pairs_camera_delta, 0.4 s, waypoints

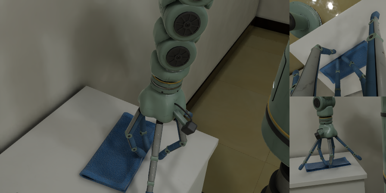R 16 126 766, -12 76 64, -91 -34 23, 26, tips 0 -19 192, 136 -44 168, 11 16 192, -11 15 192, -137 -45 167. Camera 1399, 3 -79 -62

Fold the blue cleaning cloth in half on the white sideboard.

position x=+13 y=-56 z=-49 rotation rx=-0.1 ry=+0.4 rz=-0.5 grip=-1 thumb thumb_x=+0 thumb_y=+0 thumb_z=+0 index index_x=+3 index_y=-1 index_z=-3 middle middle_x=-1 middle_y=+0 middle_z=+0 ring ring_x=+0 ring_y=+0 ring_z=+0 little little_x=-1 little_y=-1 little_z=-1
